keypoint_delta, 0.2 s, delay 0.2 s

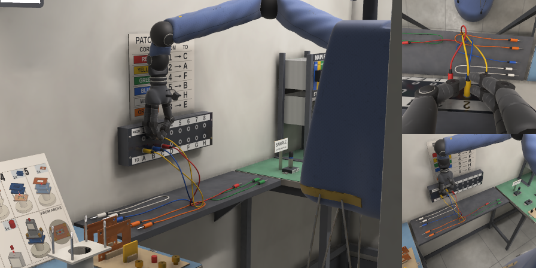R -146 409 2194, 1 100 0, -61 0 -79, 5, tips 0 -18 175, 15 9 177, -15 12 177. Base. Camera 1481, 0 18 98, 100 0 0

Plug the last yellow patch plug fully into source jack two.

R499501502509500514488500487t500494502i500514501m500511501 B500500500
